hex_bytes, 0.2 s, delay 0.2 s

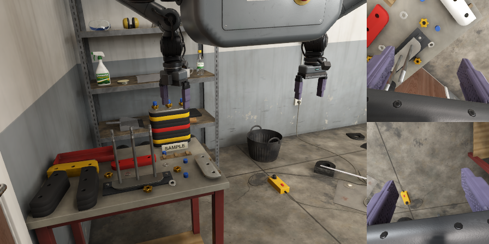R 500 293 1007, 0 100 0, -97 0 -24, 94. L -44 271 912, 0 100 0, 77 0 -63, 94. Base. Camera 573, -2 36 93, 100 5 0

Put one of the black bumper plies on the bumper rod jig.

80080080080080080000074869F7F68007FE35A000800800800
